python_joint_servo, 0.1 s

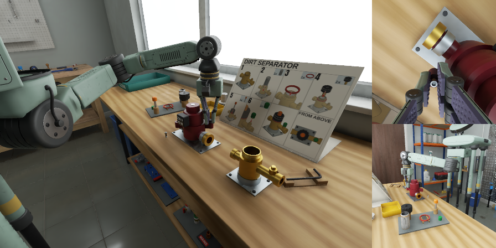R joints -35 97 80 103 81 98 86, 694 -147 94, 0 0 -100, -41 91 0, 9. Torso joints 613. Base. Camera 178 -501 390, 65 61 -45, 65 -75 -7
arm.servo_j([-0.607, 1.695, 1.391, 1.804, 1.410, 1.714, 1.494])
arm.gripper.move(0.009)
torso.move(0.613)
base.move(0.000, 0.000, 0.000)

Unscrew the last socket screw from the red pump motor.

arm.servo_j([-0.604, 1.715, 1.407, 1.797, 1.396, 1.696, 1.176])
arm.gripper.move(0.007)
